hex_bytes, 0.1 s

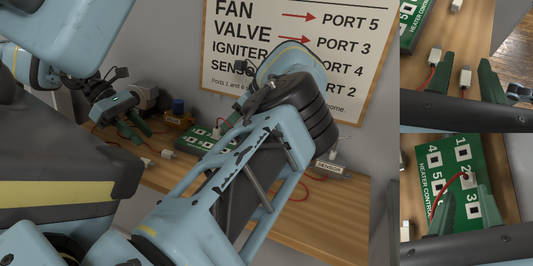R 94 354 690, -50 82 27, 47 0 88, 30. L -118 356 604, 75 57 -35, -42 0 -91, 33. Base. Camera 433, 2 49 87, 100 -5 0

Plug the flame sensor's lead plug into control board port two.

8077EB719800800800BA776781E873800800800B38800800800
